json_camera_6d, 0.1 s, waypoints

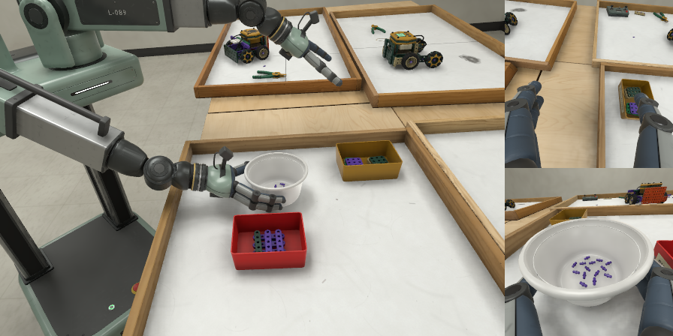R 43 38 778, 97 11 22, 12 58 -81, 107, tips 0 -64 146, 12 63 147, -12 58 147. L 197 -249 884, 81 47 36, 3 58 -82, 126, tips 0 75 145, 12 -74 146, -12 -74 147. Camera 524, -8 -81 -58
{"right": {"position": [0.043, 0.038, 0.778], "rotation": [0.217, -0.811, -0.544, 0.122, 0.575, -0.809], "gripper": 0.107, "thumb": [0.000, -0.064, 0.146], "index": [0.012, 0.063, 0.147], "middle": [-0.012, 0.058, 0.147]}, "left": {"position": [0.197, -0.249, 0.884], "rotation": [0.592, -0.669, -0.450, 0.033, 0.578, -0.815], "gripper": 0.126, "thumb": [0.000, 0.075, 0.145], "index": [0.012, -0.074, 0.146], "middle": [-0.012, -0.074, 0.147]}}

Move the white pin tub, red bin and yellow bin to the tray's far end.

{"right": {"position": [0.031, 0.031, 0.785], "rotation": [0.211, -0.831, -0.515, 0.238, 0.555, -0.797], "gripper": 0.092, "thumb": [0.000, -0.058, 0.147], "index": [0.012, 0.060, 0.148], "middle": [-0.012, 0.052, 0.148]}, "left": {"position": [0.197, -0.250, 0.885], "rotation": [0.592, -0.669, -0.450, 0.033, 0.578, -0.815], "gripper": 0.126, "thumb": [0.000, 0.075, 0.145], "index": [0.012, -0.074, 0.147], "middle": [-0.012, -0.073, 0.147]}}
